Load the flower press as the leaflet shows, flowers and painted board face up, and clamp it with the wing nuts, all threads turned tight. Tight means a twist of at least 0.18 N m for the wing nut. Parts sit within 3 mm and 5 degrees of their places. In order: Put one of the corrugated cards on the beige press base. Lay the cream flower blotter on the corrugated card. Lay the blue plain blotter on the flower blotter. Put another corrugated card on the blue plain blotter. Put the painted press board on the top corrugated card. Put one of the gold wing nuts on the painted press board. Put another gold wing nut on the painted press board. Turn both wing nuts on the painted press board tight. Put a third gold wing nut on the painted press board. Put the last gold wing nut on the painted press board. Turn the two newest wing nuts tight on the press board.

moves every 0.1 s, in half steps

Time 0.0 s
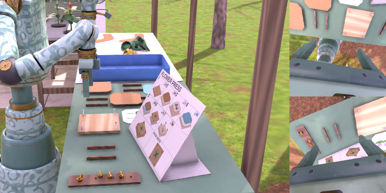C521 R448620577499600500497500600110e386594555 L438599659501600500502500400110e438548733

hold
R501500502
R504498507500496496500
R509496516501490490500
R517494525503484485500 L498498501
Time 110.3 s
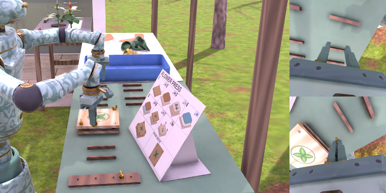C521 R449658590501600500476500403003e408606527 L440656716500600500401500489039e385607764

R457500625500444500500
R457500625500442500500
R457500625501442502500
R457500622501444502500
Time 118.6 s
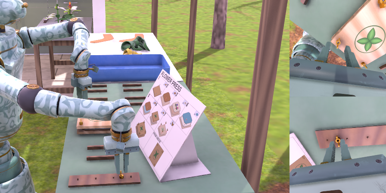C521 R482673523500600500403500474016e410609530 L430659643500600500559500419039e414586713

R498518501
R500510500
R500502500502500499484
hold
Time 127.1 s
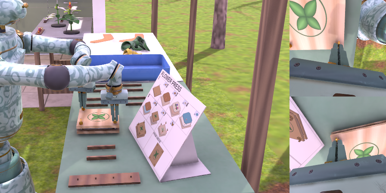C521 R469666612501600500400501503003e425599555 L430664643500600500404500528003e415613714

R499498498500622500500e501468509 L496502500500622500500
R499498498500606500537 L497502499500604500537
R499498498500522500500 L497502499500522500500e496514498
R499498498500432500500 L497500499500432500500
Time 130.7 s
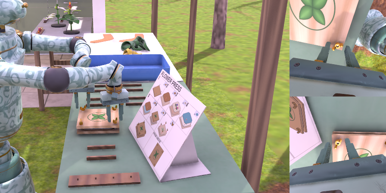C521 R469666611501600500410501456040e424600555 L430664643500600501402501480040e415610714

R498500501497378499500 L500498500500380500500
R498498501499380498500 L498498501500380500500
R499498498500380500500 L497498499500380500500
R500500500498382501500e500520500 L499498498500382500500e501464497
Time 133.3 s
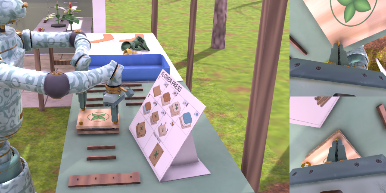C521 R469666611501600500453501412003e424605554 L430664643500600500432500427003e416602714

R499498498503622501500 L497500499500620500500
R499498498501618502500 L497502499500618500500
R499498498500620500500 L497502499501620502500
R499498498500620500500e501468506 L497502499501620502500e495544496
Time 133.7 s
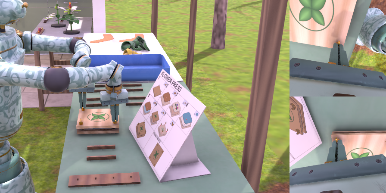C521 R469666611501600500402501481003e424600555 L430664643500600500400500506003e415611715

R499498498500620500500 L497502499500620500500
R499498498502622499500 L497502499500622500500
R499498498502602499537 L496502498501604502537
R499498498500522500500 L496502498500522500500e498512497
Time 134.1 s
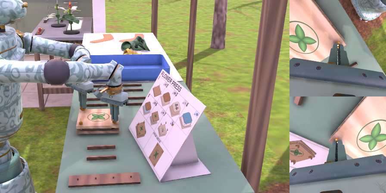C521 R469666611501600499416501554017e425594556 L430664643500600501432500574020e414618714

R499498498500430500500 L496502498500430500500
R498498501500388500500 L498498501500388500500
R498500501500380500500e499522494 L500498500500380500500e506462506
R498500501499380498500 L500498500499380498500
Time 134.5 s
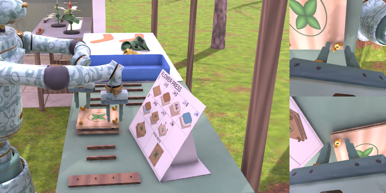C521 R469666611501600500403501478040e425599555 L430665643500600501400500502040e415613714

R500498500499378498500 L498498501500378500500
R497498499497380499500 L498498501500380500500
R497500499497380499500 L500498500500380500500e502464499
R500500500499382498500 L500498500500382500500
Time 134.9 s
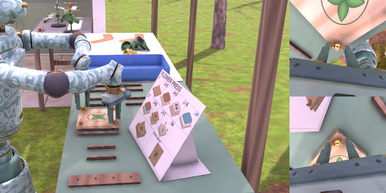C521 R469666611501600500457500410040e424604554 L430665643500600501436501423040e416604714

R500498500500380500500 L498498501500380500500
R498498501498380501500 L497498499500380500500
R498500501499380498500 L499496498499380498500e499464494
R500500500499382498500 L500496500499382498500
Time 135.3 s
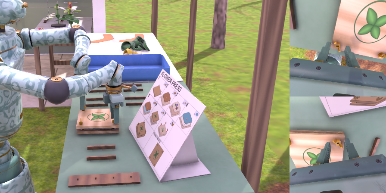C521 R469666611500600500544500410040e424610554 L430665643501600501520500402040e415595713

R499500498499398498460 L500498500498398501460
R498498501500478500500e500496500 L498500501498478501500
R498498501500568500500 L498500501500568500500
R500498500500612500500 L497500499500614500500
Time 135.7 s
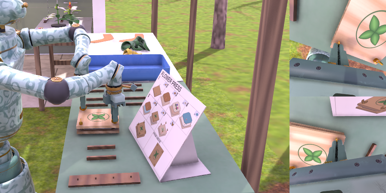C521 R469666611500600500541500409003e424611554 L430665643500600500517500401003e415594713

R500498500502620499500 L497500499500620500500
R500498500502622499500 L497500499500622500500
R500498500503620501500 L497500499500622500500e500546504
R499498498501620502500 L497500499501624502500
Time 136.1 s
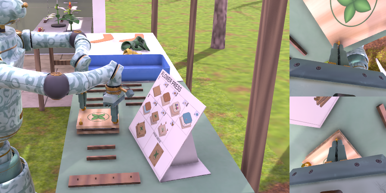C521 R469666611501600501453501412003e424606554 L430665643501600500433501426003e416602714

R499498498500620500500 L498500501501622502500
R499498498500620500500e502468503 L498500501500620500500
R499498498502620499500 L498500501500620500500
R499498498503618501500 L497500499500618500500e495544496
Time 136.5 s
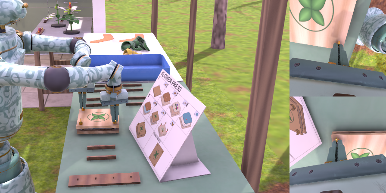C521 R469666611501600500402501482003e425600555 L430665643501600500400501507003e415611715

R499498498503620501500 L497500499500620500500
R500498500500618500500 L497500499501618502500
R500498500500604500537 L497500499501604502537e493538492
R499498498500520500500 L497500499500520500500
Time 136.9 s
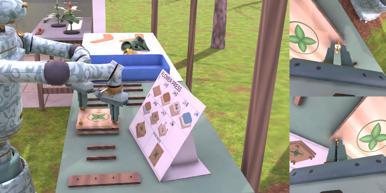C521 R469666611501600499416501554020e425595556 L430665643500600500432500573032e414619713

R499498498500430500500 L497500499499430498500
R498498501499388498500e500522493 L500500500501388497500
R498500501499380498500 L500498500500380500500
R498500501497380499500 L498498501500380500500
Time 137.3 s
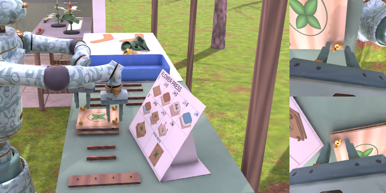C521 R469666611501600500403501477040e425599555 L430665643501600500400501502040e415613714

R499498498497382499500 L498498501500382500500e503464501
R497498499500380500500 L499498498500380500500
R498500501500380500500 L500498500500380500500
R500500500499380498500 L500498500500380500500
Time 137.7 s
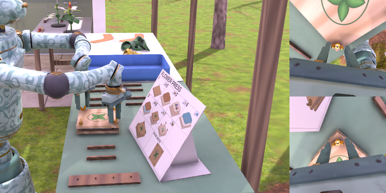C521 R469666611500600501458501409040e424605554 L430665643500600501437501423040e416604714

R500498500499382498500e500518500 L498498501499382498500e499466498
R499498498497382499500 L498498501499382498500
R498500501497380499500 L500498500498380501500
R498500501500380500500 L499498498498380501500
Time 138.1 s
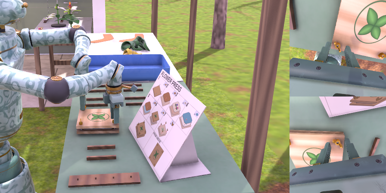C521 R469666611500600500545500411040e424610554 L430665643500600500521500402040e415596713

R500500500500398500460 L499498498500398500460
R499498498500482500500 L498498501500480500500
R498498501500570500500 L498498501500570500500
R498498501500612500500 L498500501500612500500
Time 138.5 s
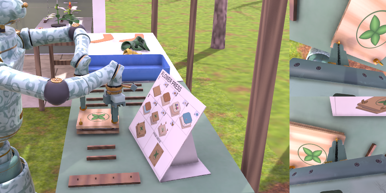C521 R469666611500600500540500408003e424611554 L430665643500600501516501401003e415593713

R498498501502620499500 L498500501500622500500e502548508
R498498501502620499500 L497500499500622500500
R498498501500620500500e503468501 L499500498500622500500
R500498500500620500500 L499500498498620501500
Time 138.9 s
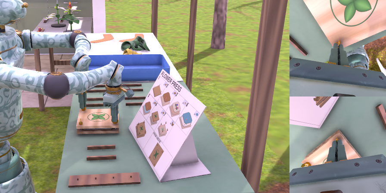C521 R469666611501600500454500411003e424606554 L430665643501600501433501426003e416603714

R498498501503620501500 L497500499499620503500
R498498501503620501500 L497500499501620502500e497544499
R498498501503618501500 L497500499500618500500
R498498501502620499500 L497500499500620500500
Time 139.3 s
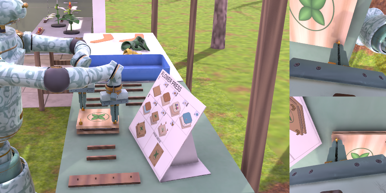C521 R469666611501600500402501481003e425600555 L430665643500600500400500506003e415611715

R500498500502620499500e501468509 L497500499500622500500
R500498500503620501500 L497500499500622500500
R500498500503612501500 L497500499500612500500e493542492
R500498500502570499500 L497500499501570502500
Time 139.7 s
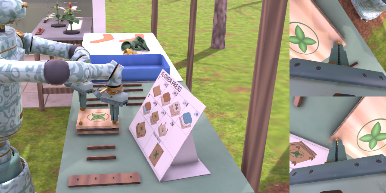C521 R469666611500600500420501560003e425594556 L430665643501600500437500578003e414620714

hold
hold
R500498500500500500500
hold
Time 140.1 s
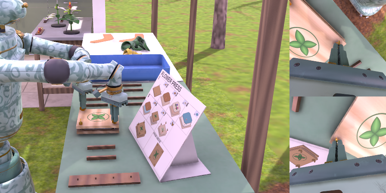C521 R469666611500600500423500564003e425594557 L430665643501600501441500581003e414621713

hold
R500498500499450498537 L497500499500450500537
R500498500499400498500 L497500499500400500500
R499498498499382498500 L497500499500382500500e506466506
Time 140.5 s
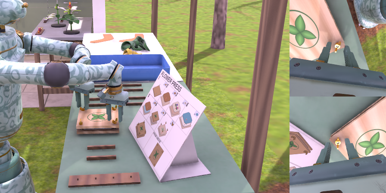C521 R469666611501600500402501522040e425596556 L430665643500600501411500545040e414617714

R497500499500380500500 L498498501499380498500
R498500501498380501500e501524497 L498498501499380498500
R498500501499380498500 L500498500500380500500
R498498501499380498500 L500498500500380500500
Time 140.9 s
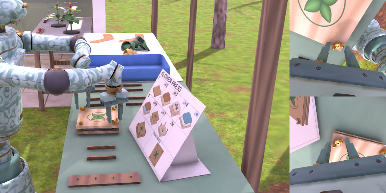C521 R469666611501600501422501437040e425602554 L430665643501600501409501459040e415609714

R499498498499380498500 L500498500500380500500
R500498500499380498500e498520501 L498498501498380501500e501466497
R498500501497380499500 L498498501500380500500
R498500501497382499500 L499498498500382500500
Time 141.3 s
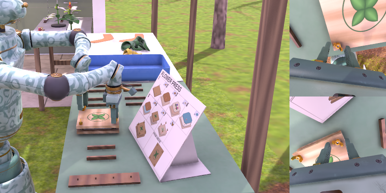C521 R469666611500600500501500400040e424607554 L430665643500600501476501403040e416600714

R499500498500380500500 L499498498500380500500
R500500500500380500500 L500498500499378498500e498466497
R498500501499398498460 L500498500499396498460
R498498501500480500500 L498498501500482500500
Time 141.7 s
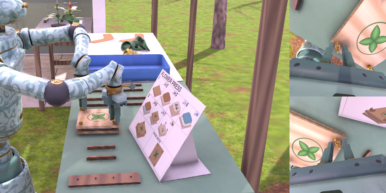C521 R469666611500600500569500428010e424613554 L430665643501600501550500413010e415592712

R500498500500570500500 L498498501500570500500
R500498500500612500500 L497500499498612501500
R500498500502622499500e501470497 L497500499499622503500
R500498500502622499500 L498500501501622502500
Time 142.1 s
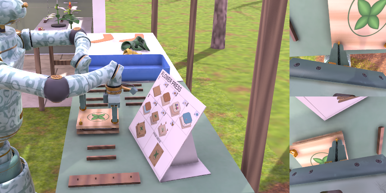C521 R469666611501600501496501400003e424609554 L430665643500600500472500404003e416598714

R500498500500620500500 L497500502500622500500
R500498500500618500500 L497500502500620500500e500544504
R500498500503620501500 L497500502501620502500
R499498498503622501500e501470502 L497500502501624502500
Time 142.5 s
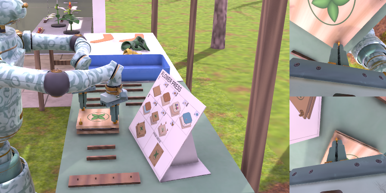C521 R469667611501600501419501441003e424604554 L430665643500600500408500462003e415607715

R499498498502620499500 L497500502500624500500
R500498500500620500500 L497500502500620500500e495542496
R500498500500620500500 L497500499501620502500
R500498500502620499500 L497500499501622502500
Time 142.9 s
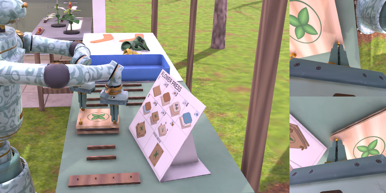C521 R469667611501600499403501526003e425597556 L430665643500600500413500549003e414615714

R500498500502604499537 L497500499500606500537e494538494
R500498500500522500500 L497500499499522498500
R500498500500430500500e500512496 L500500500499432498500
R499500498500388500500 L500498500502388499500
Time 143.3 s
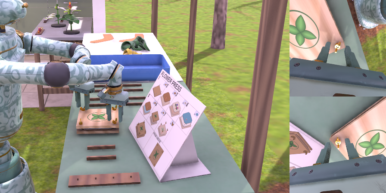C521 R469666611501600500402501521040e425596556 L430665643501600500411500545040e414618714

R497500499500382500500 L498498501500380500500
R499500498499380498500 L500498500500380500500e504464502
R500498500499380498500 L500498500500382500500
R498498501499380498500 L499498498500382500500
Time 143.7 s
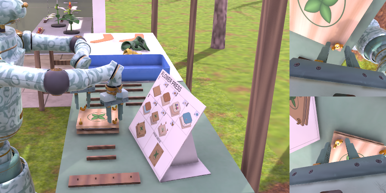C521 R469666611501600501423501437040e424602554 L430665643500600501409501458040e415609714

R498500501497380499500 L498498501500380500500
R498500501497382499500e500520500 L498498501500380500500e502466499
R498500501500380500500 L498498501499380498500
R499498498500380500500 L499498498499380498500
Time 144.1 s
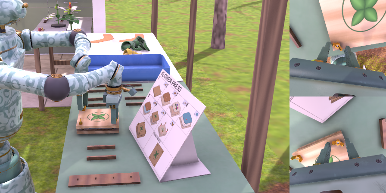C521 R469667611500600501501501400040e424608554 L430665643501600501476501403040e416600714

R499498498499382498500 L499498498500380500500
R500498500499378498500 L500498500500378500500
R498500501497396499460 L500498500498396501460
R498500501500482500500 L498498501498482501500
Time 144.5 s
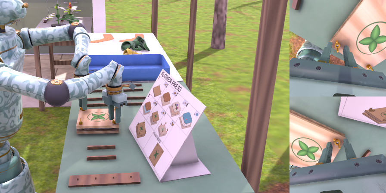C521 R469667611500600500569500428016e424613554 L430665643500600500550500413016e415591712

R498500501500570500500 L498500501500570500500
R500500500500612500500e502470496 L499500498500612500500e502546511
R500498500502618499500 L499500498500620500500
R500500500503622501500 L500500500500624500500
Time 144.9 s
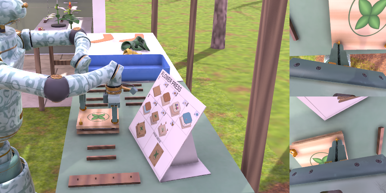C521 R469667611501600500497500400003e424608554 L430665643500600501473501404003e416598714

R500500500503622501500 L498500501500624500500
R500500500500620500500 L497500499500622500500
R499500498501618502500 L497500499501620502500e498546501
R499500498503620501500 L497500499501620502500
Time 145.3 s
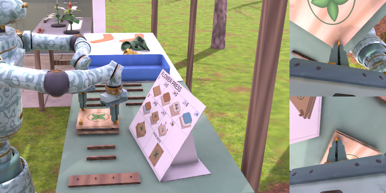C521 R469667611501600501420501440003e424604554 L430665643501600501407501462003e415607714

R499500498500622500500e501468506 L497500499501622502500
R499498498500620500500 L497500499500622500500
R499498498501620502500 L497500499500622500500
R499498498503618501500 L497500499501618502500e493542495
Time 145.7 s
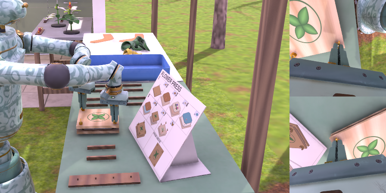C521 R469667611500600500403500526003e425597555 L430665643501600500413501549003e415615714

R499498498502606499537 L497500499501604502537
R499498498500520500500 L497500499500520500500
R498498501500430500500 L497500499500430500500
R500500500499388498500e500524493 L497500499500388500500
